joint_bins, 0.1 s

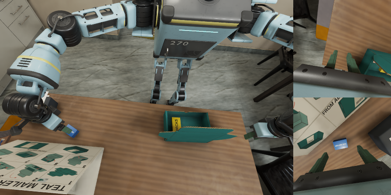R joints 126 63 -113 60 -79 80 -155, 539 -586 905, -1 0 -100, -48 -88 0, 92. L joints 132 40 -115 90 102 -76 47, 560 251 930, 1 1 -100, 1 -100 -1, 30. Torso joints 411. Base. Camera 705 -225 1497, -48 2 -87, -3 100 4

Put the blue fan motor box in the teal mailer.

124 127 128 128 128 124 130 213 128 128 128 128 128 128 128 69 128 128 128 128
